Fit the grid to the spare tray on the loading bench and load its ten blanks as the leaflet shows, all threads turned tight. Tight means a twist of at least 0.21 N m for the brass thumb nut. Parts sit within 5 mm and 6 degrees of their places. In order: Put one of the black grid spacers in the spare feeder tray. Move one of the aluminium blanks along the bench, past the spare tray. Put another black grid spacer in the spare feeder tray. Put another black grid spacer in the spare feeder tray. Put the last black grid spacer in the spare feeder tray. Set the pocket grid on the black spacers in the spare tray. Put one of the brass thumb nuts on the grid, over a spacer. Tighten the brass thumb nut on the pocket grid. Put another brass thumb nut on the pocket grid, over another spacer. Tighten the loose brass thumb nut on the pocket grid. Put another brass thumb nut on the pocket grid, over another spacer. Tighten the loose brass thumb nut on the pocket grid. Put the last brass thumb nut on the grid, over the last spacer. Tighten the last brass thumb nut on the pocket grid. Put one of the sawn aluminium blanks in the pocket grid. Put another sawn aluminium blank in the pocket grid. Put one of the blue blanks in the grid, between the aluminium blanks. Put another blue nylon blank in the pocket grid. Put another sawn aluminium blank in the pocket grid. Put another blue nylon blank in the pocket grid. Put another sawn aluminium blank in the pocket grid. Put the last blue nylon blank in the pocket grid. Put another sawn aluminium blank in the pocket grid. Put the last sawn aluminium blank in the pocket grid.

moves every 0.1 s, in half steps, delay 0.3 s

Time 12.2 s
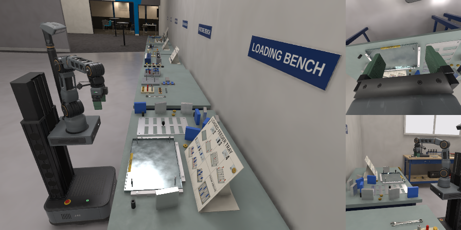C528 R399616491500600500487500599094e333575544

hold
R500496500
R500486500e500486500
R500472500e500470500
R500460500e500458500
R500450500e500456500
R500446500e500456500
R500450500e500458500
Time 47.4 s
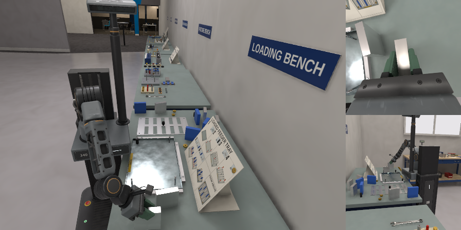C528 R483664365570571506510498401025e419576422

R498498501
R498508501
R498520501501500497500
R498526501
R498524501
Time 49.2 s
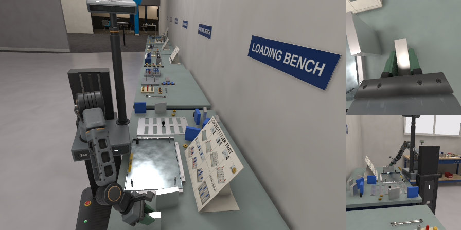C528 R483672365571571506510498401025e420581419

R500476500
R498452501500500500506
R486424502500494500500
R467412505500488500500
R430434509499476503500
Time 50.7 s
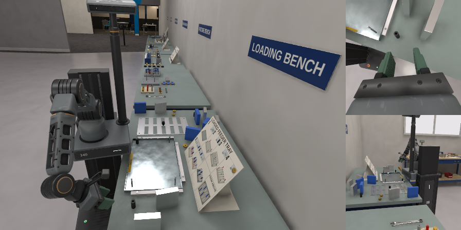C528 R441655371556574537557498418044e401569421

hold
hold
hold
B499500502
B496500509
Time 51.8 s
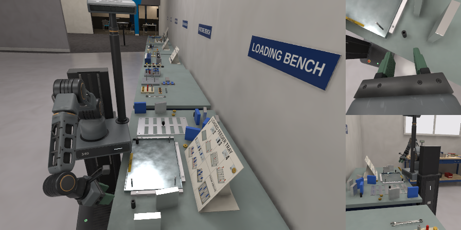C528 R442655378552574542565498424044e402570425

B464498569
B462497573
R501500502 B459497576
B457497580
B456496582
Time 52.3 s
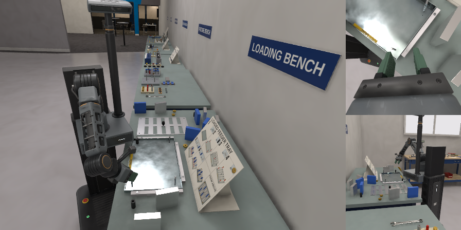C528 R459655407541574553580499440044e410570444

B456496583
B456496582
B457496579
B458496577
B460497573
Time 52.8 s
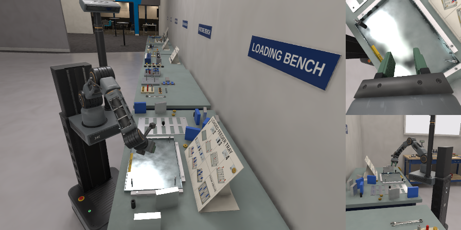C528 R473655459522574563595499469044e415570482

B463497568
B466497563
R501500497 B469498557
B473498547
B477499540
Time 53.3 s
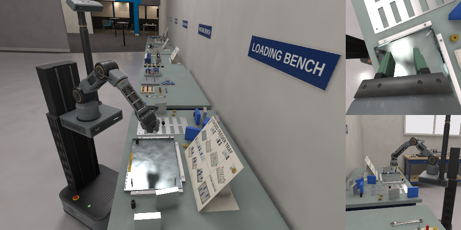C528 R472655501505574567600499494044e410570504

B482499533
R499500498 B488499523
B493499515
R500500496500502500500
R501500497
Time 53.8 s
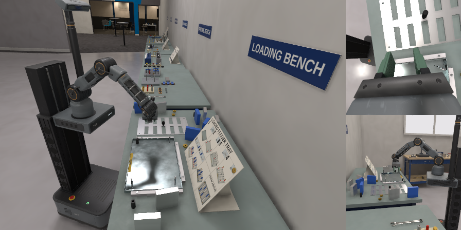C528 R464655528494574567599498511044e403570521

hold
hold
hold
hold
hold
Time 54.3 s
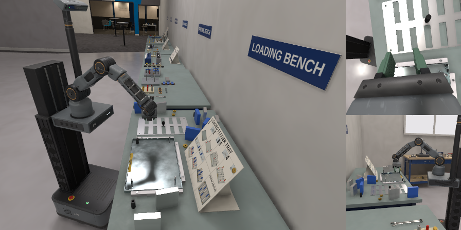C528 R463655531493574566599498512044e402570523

B501500500
B507500503
B517500509
B529501518
B539501527
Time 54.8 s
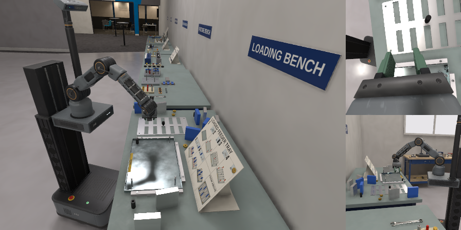C528 R463655531493574566599498513044e402570523

B548502532
R503502501 B555502534
R501500502 B561503538
B565503539
B568504539
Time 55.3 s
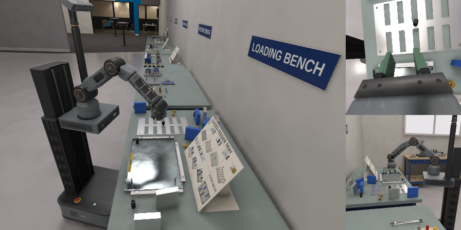C528 R480655534489574566598498518044e419570523

B568504538
B567504536
B563503532
B559503528
B551502526
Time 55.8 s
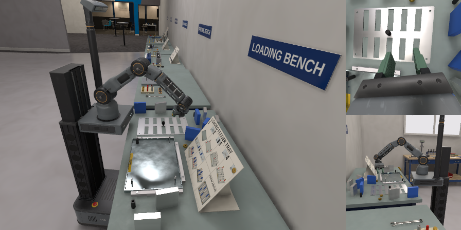C528 R518655551479574564594499533044e463570531

B542502521
B533502515
R499500498 B523501510
R499500498 B511501502
hold
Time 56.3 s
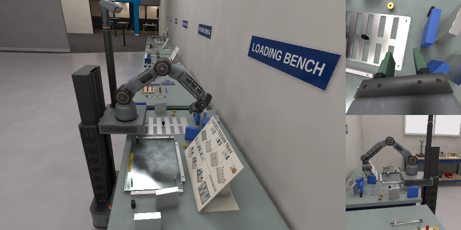C528 R541655563473574561591499542044e486570537

hold
hold
hold
hold
R503502481500490500500 B500500500
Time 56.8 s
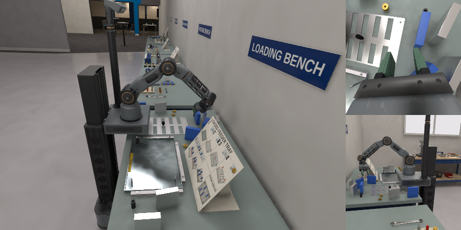C528 R547655565472574561590498543044e492570539

R508506458497478499500
R515510431497464497500
R520512412497452497500
R524514395495444498500
R525516383494438496500
